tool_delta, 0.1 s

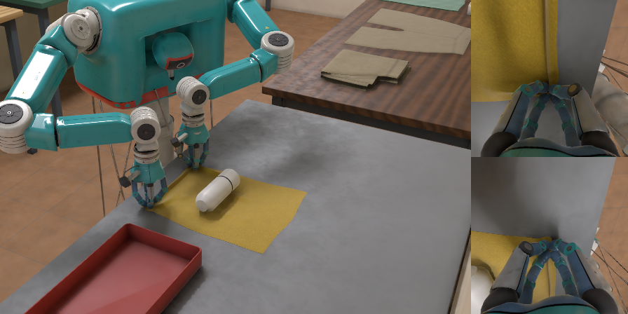R -197 835 1209, 0 100 -1, -28 1 96, 3, tips 0 -9 124, 8 0 123, 0 8 120, -7 0 116. L -98 835 1401, 0 100 -1, -96 0 -28, 2, tips 0 8 121, 10 0 123, 0 -8 123, -9 0 123. Base. Camera 849, 1 50 87, 100 -2 0

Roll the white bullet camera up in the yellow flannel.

R501499502500500500497t500526480i464500469m500472478r517500488 L499499502500500500498t500480485i466500470m500533471r534500472 B500500500
